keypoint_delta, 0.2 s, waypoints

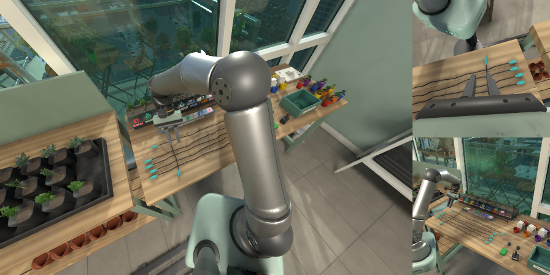R -139 503 324, 15 86 -49, -96 0 -29, 23. Base. Head 11 56. Camera 667, 0 83 56, 100 0 0

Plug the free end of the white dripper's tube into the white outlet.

R499547466506472459505471462 B500500500 E501500
